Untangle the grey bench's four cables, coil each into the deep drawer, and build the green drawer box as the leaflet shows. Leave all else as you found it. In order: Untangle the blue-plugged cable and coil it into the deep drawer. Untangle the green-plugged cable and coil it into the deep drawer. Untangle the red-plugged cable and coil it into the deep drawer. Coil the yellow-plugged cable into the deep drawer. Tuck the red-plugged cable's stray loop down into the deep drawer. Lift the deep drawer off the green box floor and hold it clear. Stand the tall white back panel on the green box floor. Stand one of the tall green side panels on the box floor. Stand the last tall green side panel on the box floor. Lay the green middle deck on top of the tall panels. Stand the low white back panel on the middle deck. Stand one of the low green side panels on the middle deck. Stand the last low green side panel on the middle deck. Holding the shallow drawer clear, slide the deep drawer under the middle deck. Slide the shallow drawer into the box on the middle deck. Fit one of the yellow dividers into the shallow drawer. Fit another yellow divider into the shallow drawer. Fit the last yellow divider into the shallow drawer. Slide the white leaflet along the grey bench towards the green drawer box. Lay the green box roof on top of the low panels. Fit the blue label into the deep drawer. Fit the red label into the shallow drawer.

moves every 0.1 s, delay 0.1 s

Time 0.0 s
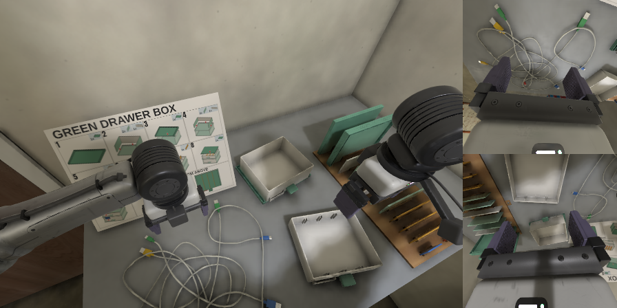C550 R561588298500600500408500461094e637572288 L471612299500600500592500539094e401574258 E477551

hold
R500499500 L500499500
R500495500e500495500 L500495500e500495500
R500489500e500489500 L500489500e500489500
R500484500e500483500 L500484500e500484500
R500480500e499482501 L500480500e500482500
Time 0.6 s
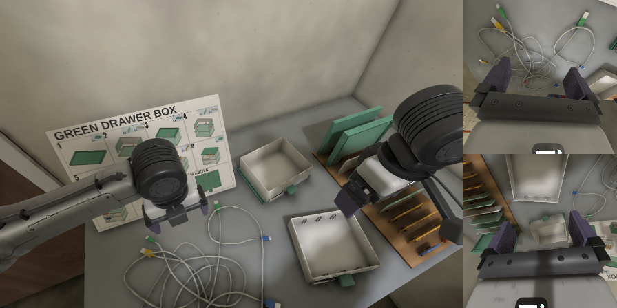C551 R562588296500600500408500460094e638572287 L472612296500600500592500540094e402574254 E477551

R500477500e498482502 L500477500e500480500
R500478500e499481501 L500478501e500479500
R500479500e500478500 L500479500e500478500
R500480500e500479500 L500480500e500479500
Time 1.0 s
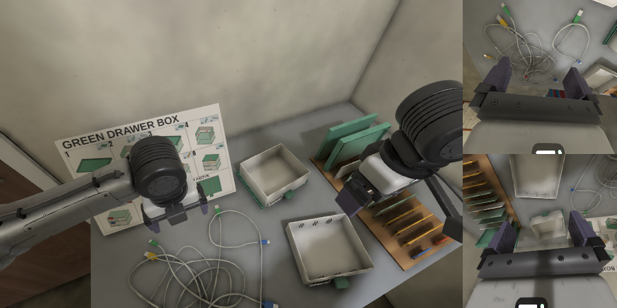C550 R560586298500600500408500461094e635571288 L469610299500600500592500539094e400572258 E477551

R500480500e500481500 L500480500e500480500
R500480500e500480500 L500479500e500480500
R500481500e500479499 L500480500e500480500
R500478500e500478500 L500479500e500479500
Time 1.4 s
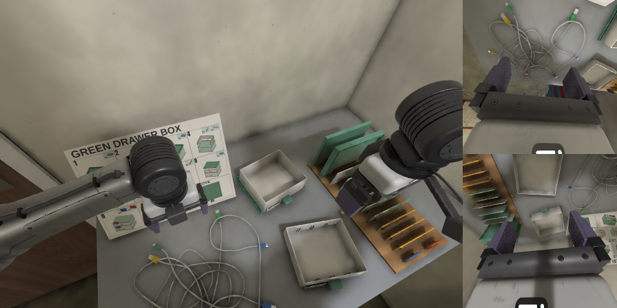C551 R562586296500600500408500461094e637571287 L471610297500600500592500539094e401572256 E477551

R500477500e500478500 L500478500e500478500
R500478501e500478500 L500478500e500478500
R500479500e500478500 L500479500e500478500
R500481500e501479499 L500481500e500480500
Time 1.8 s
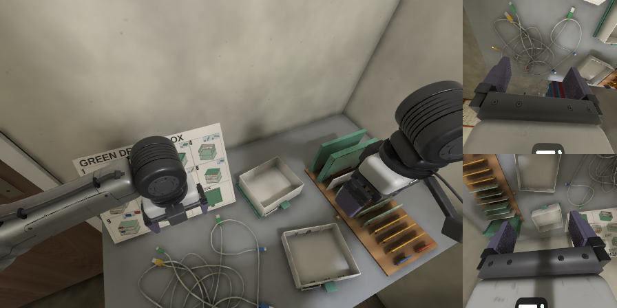C550 R562587299500600500408500460094e637572290 L472611300500600500592500540094e402573258 E477551

R500479500e500479500 L500479500e500479500
R500477500e500479500 L500477500e500478500
R500478500e500478500 L500478500e500478500
R500480500e500479499 L500480500e500479500
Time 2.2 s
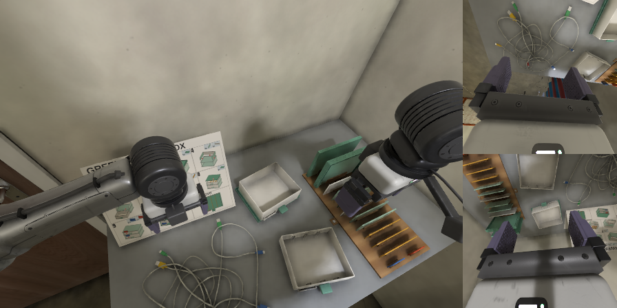C551 R564586300500600500408500461094e639571291 L473610302500600500592500539094e404573260 E477551

R500479500e500478500 L500479500e500479500
R500478500e500479500 L500478500e500479500
R500481500e501479499 L500481500e500480500
R500486500e502480498 L500486500e500482499
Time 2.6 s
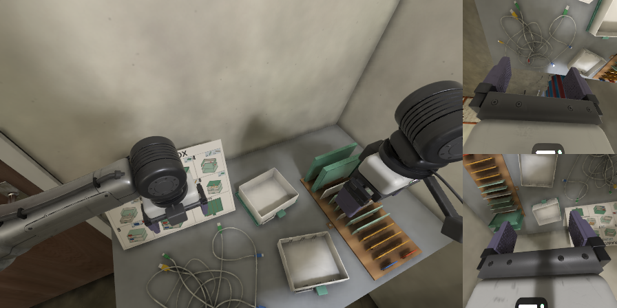C551 R564589298500600500408500460094e639575290 L474613298500600500591500541094e404576256 E477551

R500491500e502487498 L500491500e500489500
R500496500 Le500495500
hold
hold
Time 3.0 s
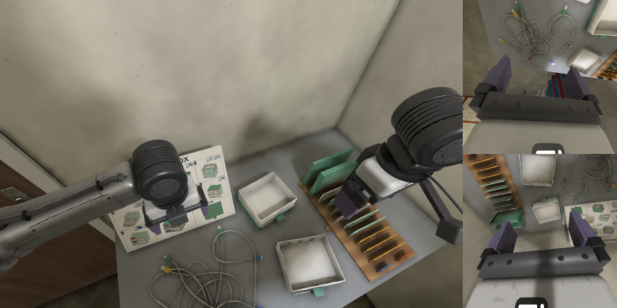C551 R564592299500600500408500461094e639575289 L473616300500600500592500539094e404577258 E477551

R500499500
hold
hold
B501500494
B502500483
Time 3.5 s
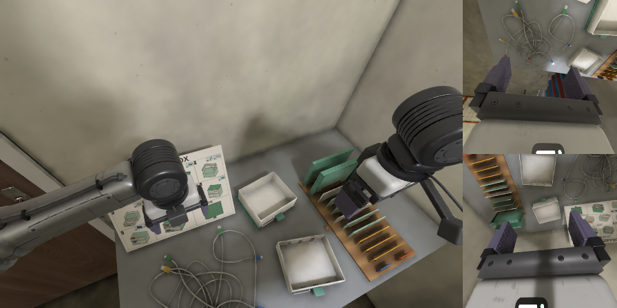C551 R564592299500600500408500461094e639575289 L473616300500600500592500539094e404577258 E477551

B503500470
B505500459
B507500448
B508501439
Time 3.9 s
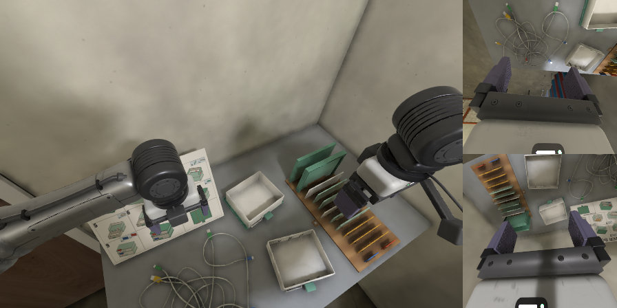C550 R563589296500600500407500462094e636572287 L472613298500600500592500538094e401574255 E477551

B508502432
B509501428
B509501425
B509503425
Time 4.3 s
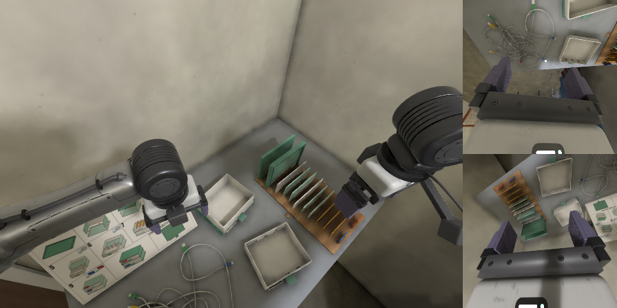C551 R565588296500600500407500463094e638572287 L474612299500600500593500537094e402574255 E477551

B509504427
B508503431
B507503438
B506503447
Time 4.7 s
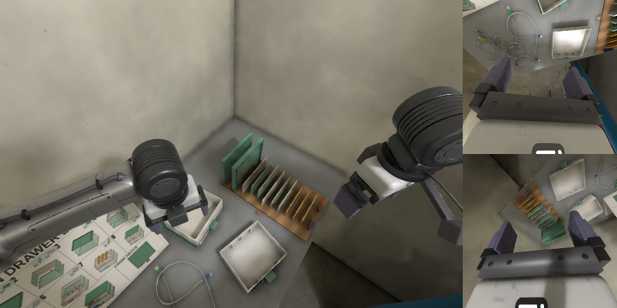C551 R564592293500600500407500463094e637576285 L473616297500600500593500537094e402578253 E477551

B505503456
B503502468
B501501481
B500501493
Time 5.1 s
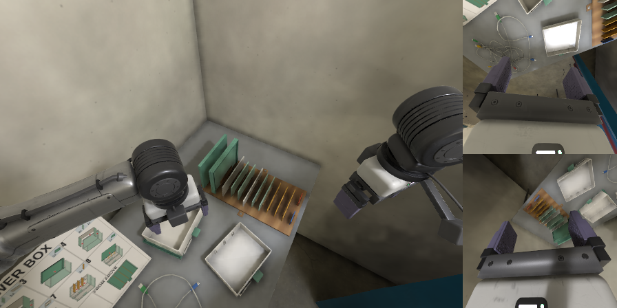C551 R562589295500600500407500462094e636573285 L471613298500600500592500538094e401574257 E477551

hold
hold
hold
hold
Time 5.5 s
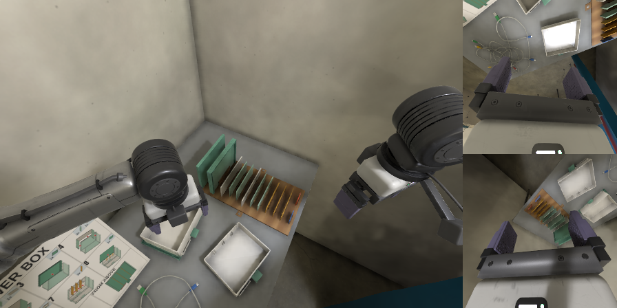C551 R561589296500600500408500462094e636573285 L471613298500600500592500539094e401574256 E477551

hold
hold
hold
R497502502501496501491 L501503498500505500460
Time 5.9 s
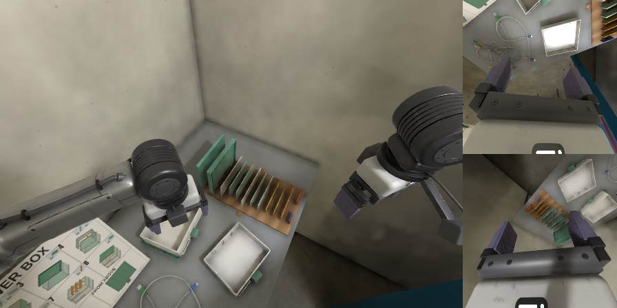C551 R561589296500600500408500462094e636573285 L471613298500600500592500539094e400574256 E477551

R495504505502492502500 L502505496500510500460
R492506507503488503500 L502507495500513500460
R490507509503485503500 L502508494500515500500
R490507509504484504500 L502509493500517500460
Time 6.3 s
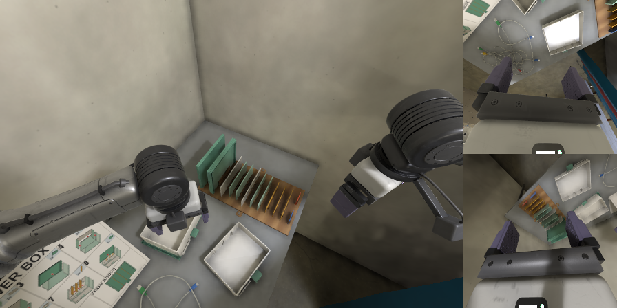C551 R558591298496600503414499449085e636574286 L471615296500600500597500524085e400576256 E477551

R489507509504484504500 L502510493500518500460
R489507509505483504500 L503510493500518500460
R489508509505483504500 L503510494500518500500
R489508509505483503500 L503510493500518500500
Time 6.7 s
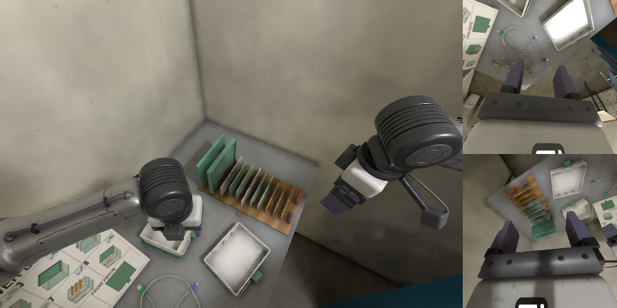C551 R553594302489599508430498429085e635576287 L472620293500600500600500497049e400578256 E477551

R489508508505483503500 L503510493500518500500
R488508508505483503500 L502509493500518500500
R488508508506484503500 L502509493500518500500
R488507507506484503500 L502510493500518500500
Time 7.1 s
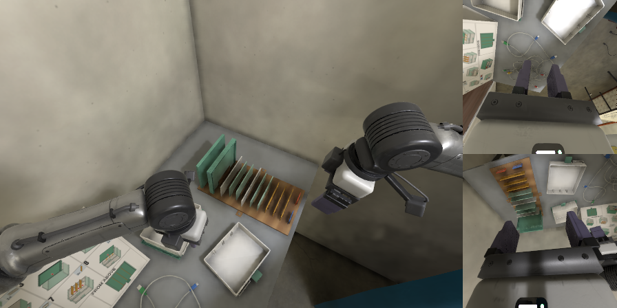C551 R549598306483598511451501413085e633578288 L474624290500600500595500469032e400581255 E477551

R489507506506483503500 L503510493500518500500
R489508506506484503500 L503510493500518500500
R488507506507484502500 L503509493500518500500
R488507506507484502500 L503509493500517500500e500500500
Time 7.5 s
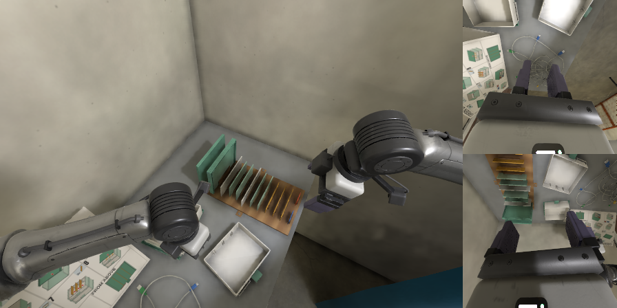C551 R543601309475596515473508404085e632581289 L475628287500600500583500444032e400583255 E477551

R488508505507484502500 L503510493500517500500
R488508505508484502500 L503510493500518500500
R488507505508484502500 L503510493499518500500
R489507504508485502500 L502510493499518500500
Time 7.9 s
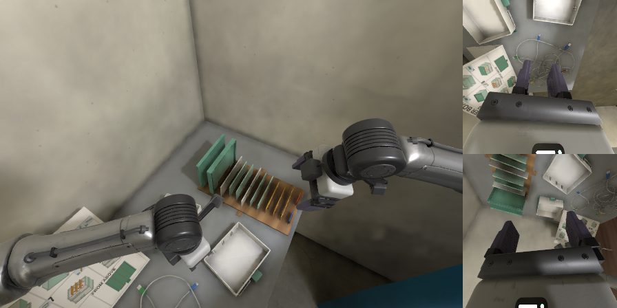C551 R538605311468593519498519402085e631583290 L476633284500600500565500424032e400584255 E477551

R489508504508485502500 L502510493500518500500
R488508503508484502500 L503509493500518500500
R487507503509484502500 L503509493500518500500
R488507503509485502500 L503510493500518500500
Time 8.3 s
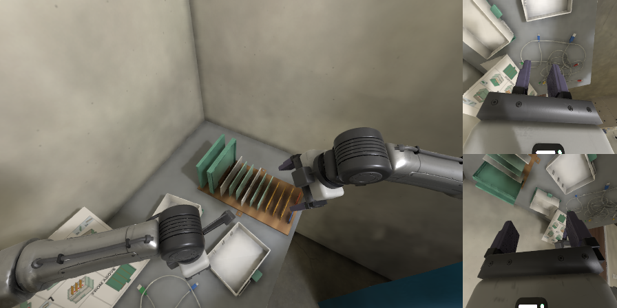C551 R533608313461589522520532407085e630586291 L477637281500600499542500409032e400586255 E477551

R488507503509485502500 L503510493500518500500
R488507503510485501500 L503509493500518500500
R488508503510486501500 L502509493500518500500
R488508502510486501500 L502510493500518499500
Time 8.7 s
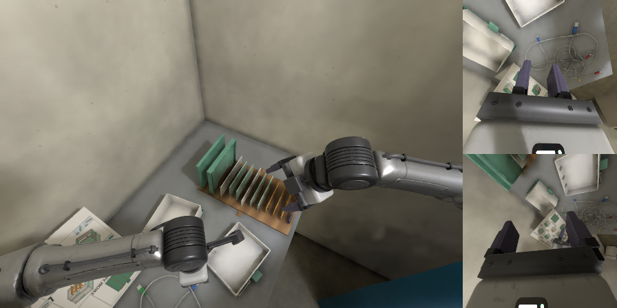C551 R527611314454585525540545420085e628589291 L478641277499600500515500401032e400587255 E477551

R488507502511486501500e496502502 L503510493500518499500
R488507502511486501500 L503510493500518500500
R488507503511486500500 L503509494500518500500
R487507502511486500500 L503510493500517500500
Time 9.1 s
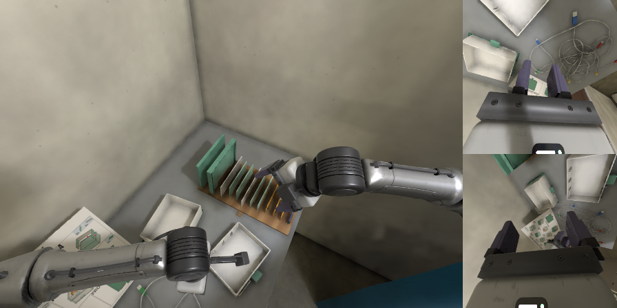C551 R522615315447580528554557438085e627591292 L479646274500600500487500401032e401589255 E477551

R487507501511487500500 L503510493500517500500
R488508501512487500500 L503509493500518500500
R489507502511488501500 L502508494500517500500e502498502
R493504501507493500500 L501505496500510500500
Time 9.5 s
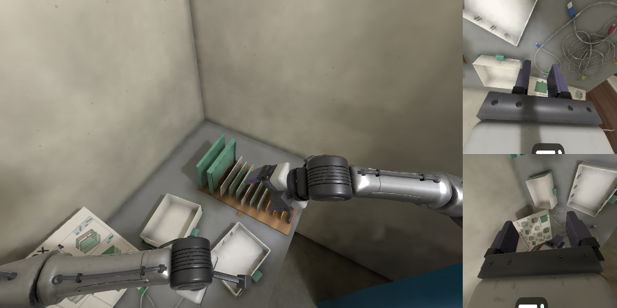C551 R517618316442575530565566462085e624594293 L481650271500600500461500408032e402590255 E477551

R498501501503498500500
L500500500500501500500
hold
hold
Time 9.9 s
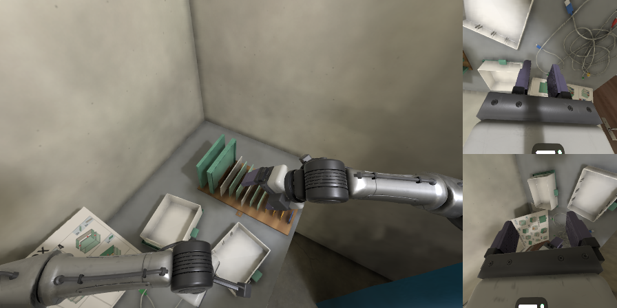C551 R516619316440574531566567467085e624595294 L481651271500600500455500411032e402590255 E477551

R495503500505494500500 L501504497500507500500
R490506501510489500500 L503509494500515500500
R488507501513488500500 L503510493500518500500
R487507501514488500500 L503510493500518500500
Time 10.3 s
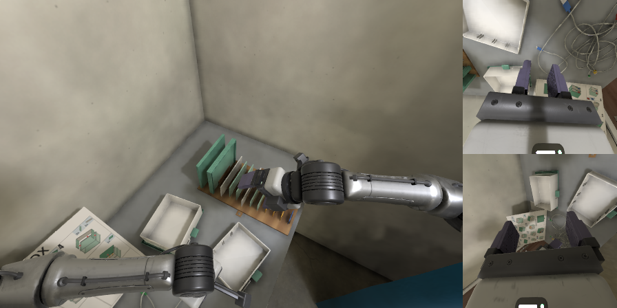C551 R513620317437571532569570481085e623596294 L482653269500600500443499418032e403590256 E477551

R487507500513488500500 L503510493500518500500
R488507500513489500500 L503510493500518500500
R488507500514489499500 L503509493500518500500
R488507500514489499500 L502509493500518500500
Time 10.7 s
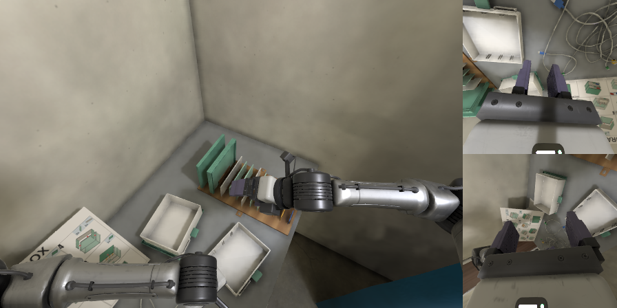C551 R507623317432564534571570508085e620600295 L483658266500600500423499437032e404591256 E477551

R487508499514489500500 L502510493500518500500
R488508499514489500500 L503510493500518500500
R488507498514490499500 L503509493500518500500
R488506499515490499500 L503509493500518499500
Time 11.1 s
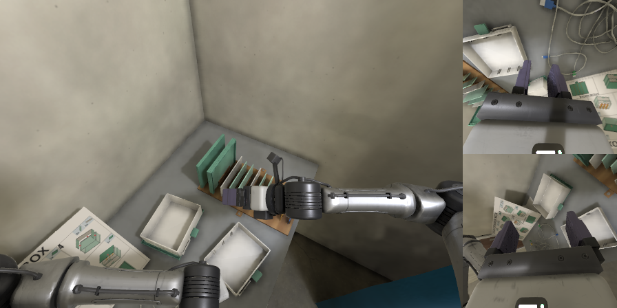C551 R502627317426558535568565535085e618603295 L484662263499600500408499460032e406592257 E477551

R487507498515490499500 L503510493500518499500
R487507497515491499500 L503510493500518500500
R487507497515491499500 L503509493500518500500
R488507497515491499500 L502509493500517500500
